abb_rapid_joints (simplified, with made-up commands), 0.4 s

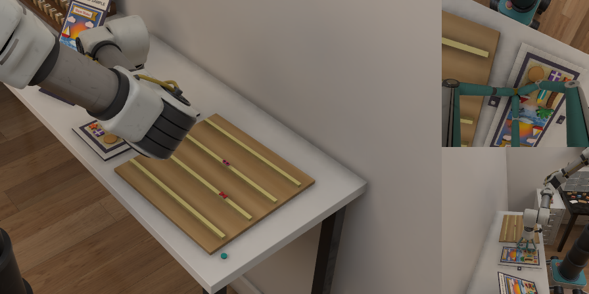R joints 44 12 -89 92 45 -80 -2, 420 109 -8, -1 7 -100, 10 99 7, 7, tips 0 -9 166, 9 6 167, -8 5 167. Torso joints 532. Base. Camera -70 -912 925, 45 62 -65, 81 -59 0
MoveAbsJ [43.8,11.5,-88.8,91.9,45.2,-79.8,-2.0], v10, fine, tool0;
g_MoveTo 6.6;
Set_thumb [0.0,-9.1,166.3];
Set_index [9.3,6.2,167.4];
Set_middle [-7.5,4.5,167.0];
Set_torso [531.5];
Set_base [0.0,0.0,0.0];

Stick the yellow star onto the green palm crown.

MoveAbsJ [44.2,11.1,-88.1,92.4,45.6,-81.0,-0.5], v20, fine, tool0;
g_MoveTo 0.0;
Set_thumb [0.0,-3.8,164.2];
Set_index [1.0,0.0,162.2];
Set_middle [0.5,0.5,162.9];
